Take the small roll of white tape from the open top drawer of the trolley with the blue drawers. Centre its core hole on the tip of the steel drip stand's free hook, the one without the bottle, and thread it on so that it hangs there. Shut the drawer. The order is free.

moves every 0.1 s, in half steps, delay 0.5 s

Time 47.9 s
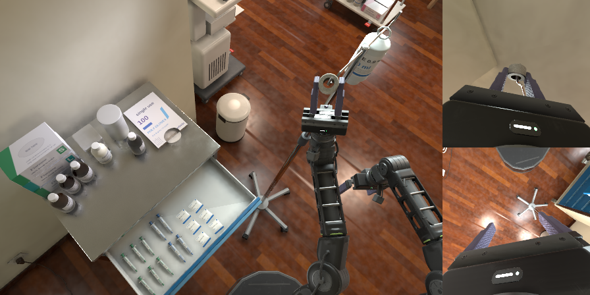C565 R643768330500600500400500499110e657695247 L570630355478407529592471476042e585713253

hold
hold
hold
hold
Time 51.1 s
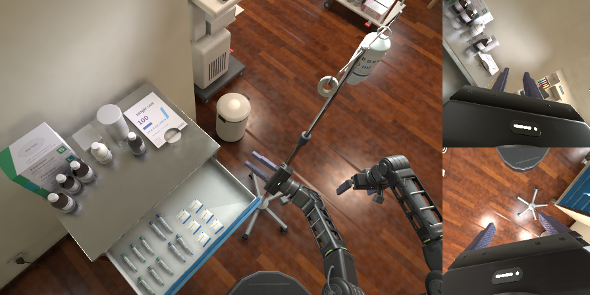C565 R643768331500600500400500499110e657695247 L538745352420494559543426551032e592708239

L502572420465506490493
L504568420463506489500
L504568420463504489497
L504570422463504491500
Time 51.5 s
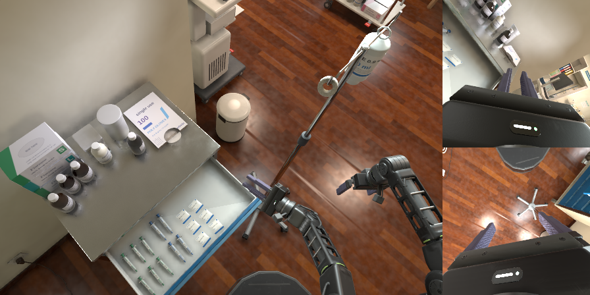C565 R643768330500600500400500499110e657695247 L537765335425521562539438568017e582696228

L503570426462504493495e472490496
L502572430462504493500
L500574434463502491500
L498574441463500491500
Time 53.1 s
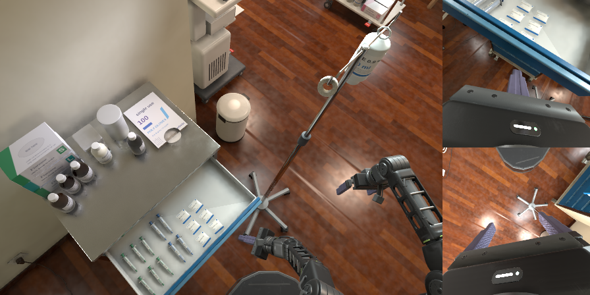C565 R643768331500600500400500499110e657695247 L537822293439575525538500593000e573695238

L502498501
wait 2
L498498499
hold
L492498506
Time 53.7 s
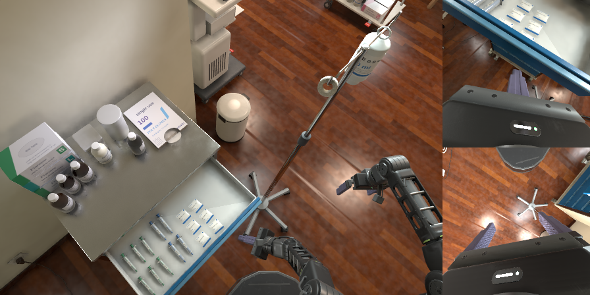C565 R643768331500600500400500499110e657695247 L537822293439575525538500593000e572695238

L479500517
L469500527
L466498530
L463498535
L455498541e493510525
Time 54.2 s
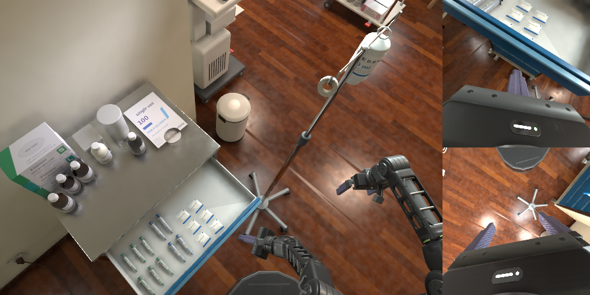C565 R643768330500600500400500499110e657695247 L537821294439575525538500592000e572695238

L445500553
L439500559
L434498564
L433498566
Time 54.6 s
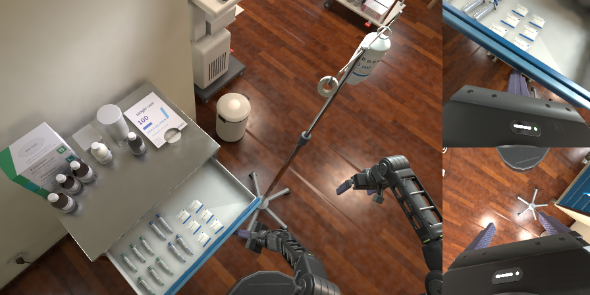C565 R643768330500600500400500499110e657695247 L529821301439575524538501593000e569696243

L434498564
L434498562
L434498562
L434498564
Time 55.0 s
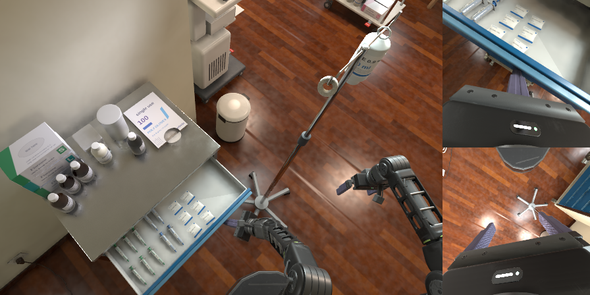C565 R643768331500600500400500499110e657695247 L516822314439576524538501593000e565700251

L434498564
L434498564
L434498562
L437498561
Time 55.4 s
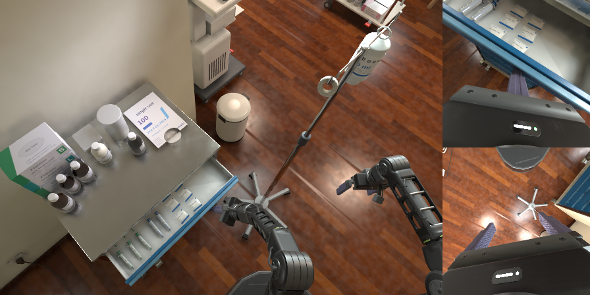C565 R643768331500600500400500499110e657695247 L504822326439576524538501593000e558703257

L445498553
L459496540
L471496527
L478496519
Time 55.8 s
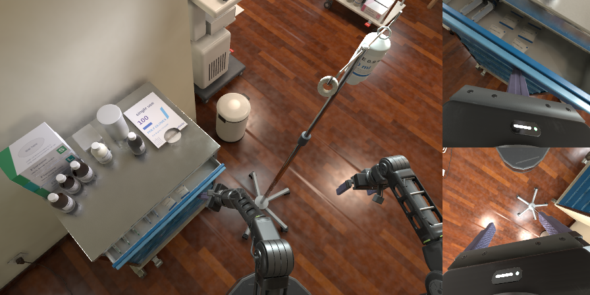C565 R643768331500600500400500499110e657695247 L489822340439576524538501593000e548709265

L487498511
L490498507
hold
hold
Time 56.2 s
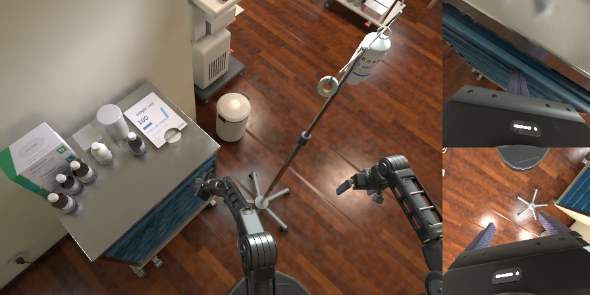C565 R643768331500600500400500499110e657695247 L477821352439576524538501593000e538718271

L506498493504500501540
L521494477504500501540
L542486456500500500540
L553472447500500500540
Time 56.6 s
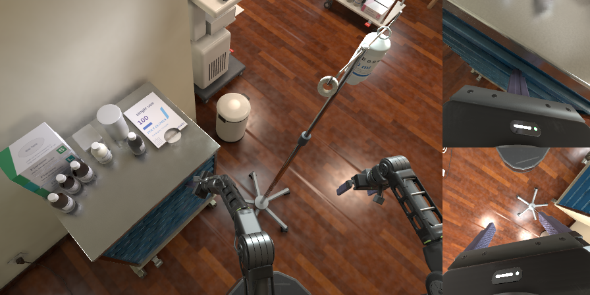C565 R643768330500600500400500499110e657695247 L477821352440576524538501593000e537718272

L553464447500500500540
L547460453499500502540
L533464464499500502540
L522470475498500499540
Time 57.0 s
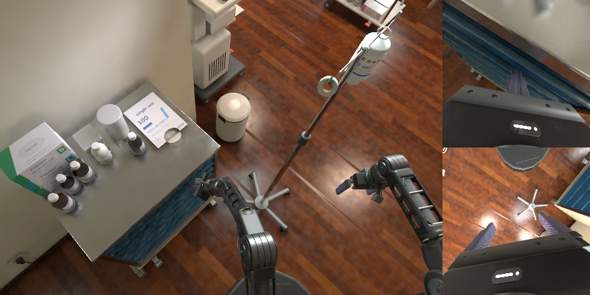C565 R643768331500600500400500499110e657695247 L479821349439576525538500593001e539716270

L511482484498498499533
L506494495
hold
hold
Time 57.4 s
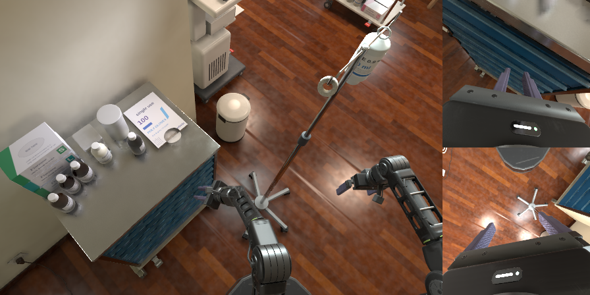C565 R643768330500600500400500499110e657695247 L491813339439575526539500592037e545706262

hold
hold
hold
hold
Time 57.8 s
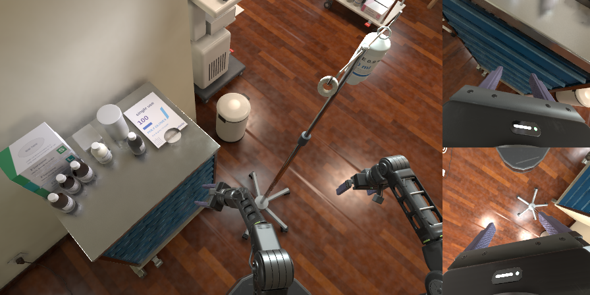C565 R643768331500600500400500499110e657695247 L493810337439575525538500593075e546702258

hold
hold
hold
hold
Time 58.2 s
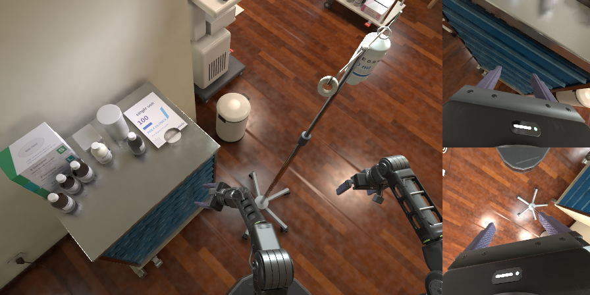C565 R643768330500600500400500499110e657695247 L493810337439575525538500593075e546702258

hold
hold
hold
hold
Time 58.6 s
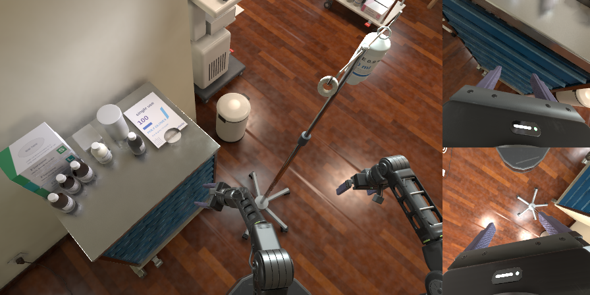C565 R643768330500600500400500499110e657695247 L493810337439575525538500593075e546702258

done
